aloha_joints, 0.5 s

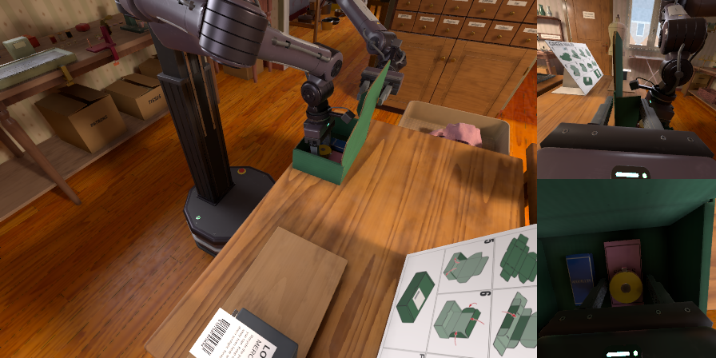R joints 86 16 -115 94 -61 -16 -12, 454 -39 776, 17 0 -98, -1 -100 0, 70. L joints 63 48 -91 79 -7 58 -125, 537 64 938, -2 -100 -9, -100 2 0, 47. Torso joints 716. Base. Camera 655 -658 1324, -38 58 -72, 86 51 -4
[1.101, 0.844, -1.596, 1.378, -0.130, 1.005, -2.176, 0.43, 1.493, 0.286, -2.016, 1.649, -1.072, -0.283, -0.215, 0.63, 0.716, 0.000, 0.000, 0.000]

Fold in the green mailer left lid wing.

[1.101, 0.807, -1.583, 1.365, -0.133, 0.977, -2.153, 0.09, 1.485, 0.279, -2.022, 1.638, -1.065, -0.287, -0.219, 0.64, 0.716, 0.000, 0.000, 0.000]
